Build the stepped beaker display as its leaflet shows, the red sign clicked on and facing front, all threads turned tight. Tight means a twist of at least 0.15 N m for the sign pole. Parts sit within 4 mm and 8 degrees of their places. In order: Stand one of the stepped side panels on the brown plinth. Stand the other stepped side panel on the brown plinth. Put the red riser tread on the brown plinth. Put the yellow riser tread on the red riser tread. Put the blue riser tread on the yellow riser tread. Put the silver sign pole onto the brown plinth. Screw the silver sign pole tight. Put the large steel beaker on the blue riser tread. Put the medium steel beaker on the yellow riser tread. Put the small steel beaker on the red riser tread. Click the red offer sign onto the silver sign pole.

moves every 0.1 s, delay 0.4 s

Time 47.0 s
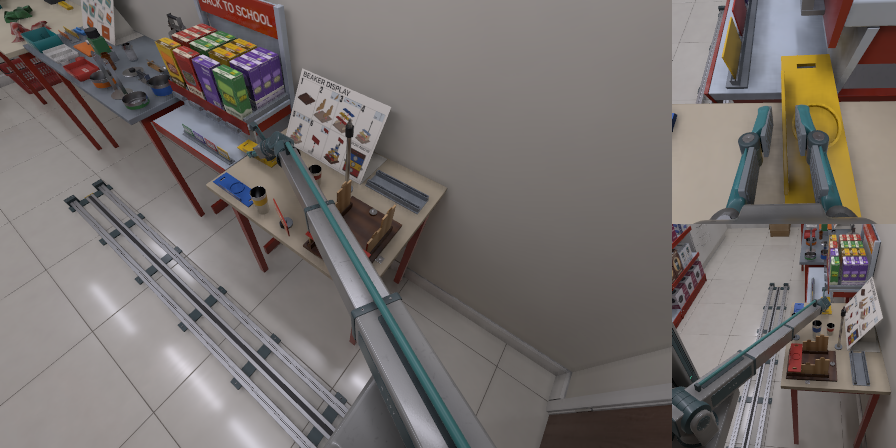C555 R417708487435558549560500580023e463670436

R500500500
hold
hold
hold
hold
hold
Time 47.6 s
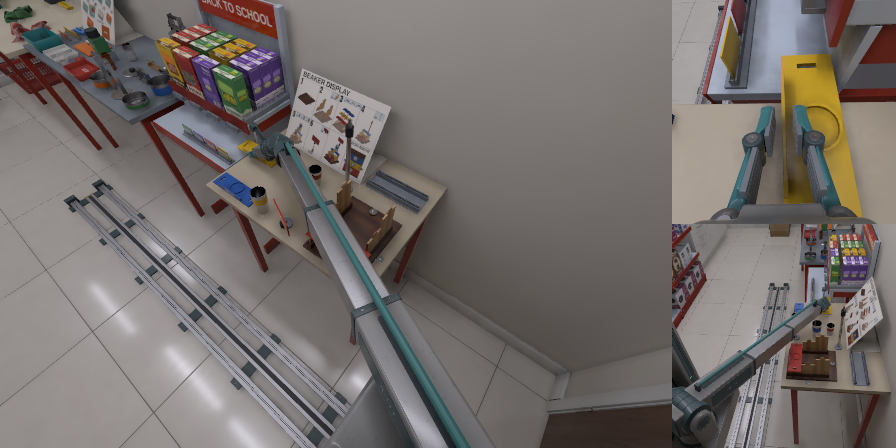C555 R417708488435558549560500580013e463671437

R506495493
R512490486
R518485480
R521482476
R524478471
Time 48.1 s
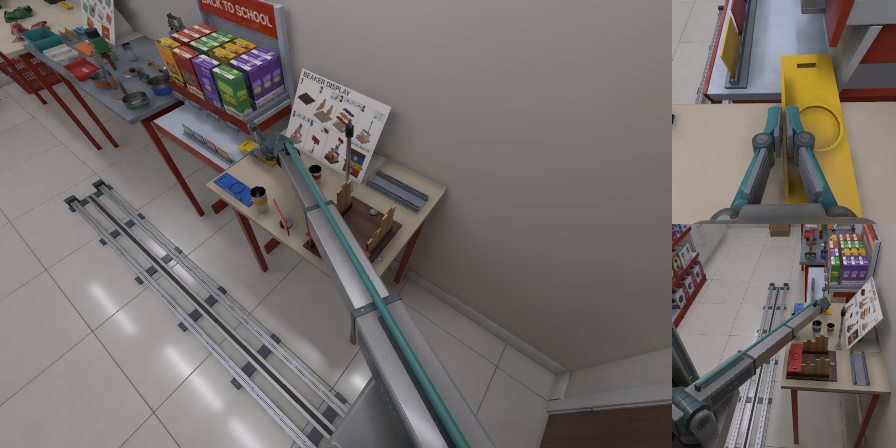C555 R417708487435558549560500580003e463671437

R528473466
R532467462
R535464460
R536462459
R536460459
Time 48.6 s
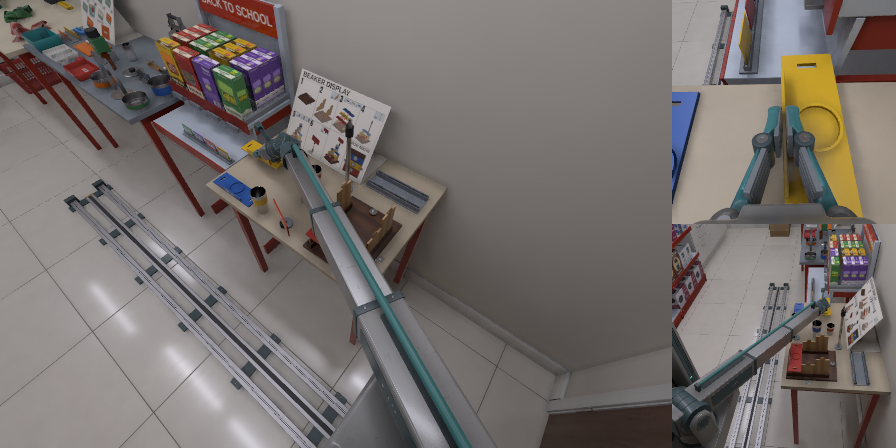C555 R425701477435558549560500580003e470665428

R535460460
R535459461
R535459461500501500500
R535459460
R535459460
